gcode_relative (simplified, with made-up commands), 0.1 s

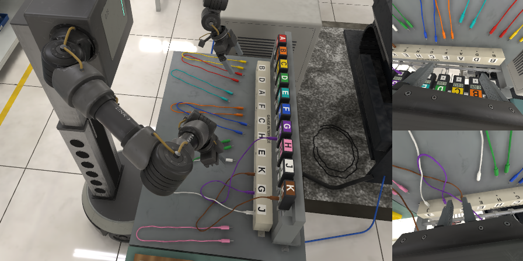R 505 -239 123, 50 3 -87, -8 100 -1, 22. L 527 177 225, 53 -14 -84, 25 97 0, 110. Base. Camera 473 -879 1178, -6 59 -81, 99 11 1

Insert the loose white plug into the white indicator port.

T1 G91 G1 X-5.6 Y19.7 Z-4.6 A0.0 B0.0 C0.7 S21.7
